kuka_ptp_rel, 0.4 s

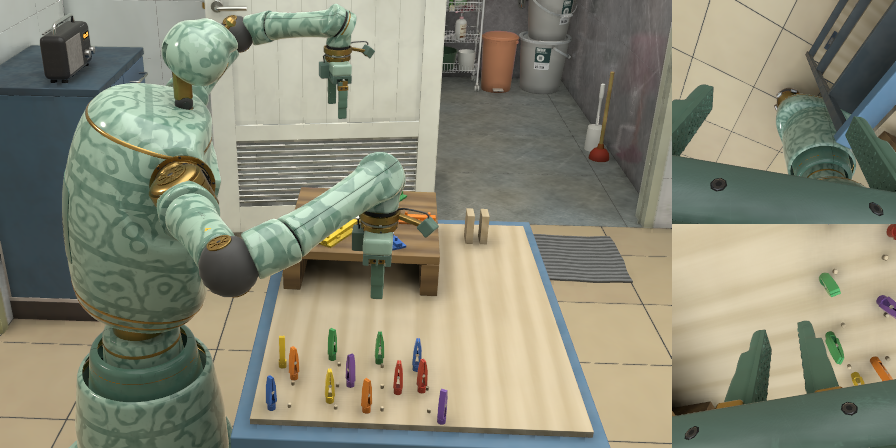R joints 129 85 -96 110 -130 133 -4, 434 -450 134, 0 1 -100, -31 -95 -1, 24. L joints 145 50 -111 94 157 -122 84, 526 298 216, -1 0 -100, 0 -100 0, 110. Torso joints 184. Base. Camera 99 -1628 864, 19 87 -44, 98 -21 1

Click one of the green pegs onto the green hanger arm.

R: PTP_REL {A1 -3.23, A2 4.96, A3 -1.63, A4 -3.67, A5 -0.32, A6 -5.92, A7 -15.77}
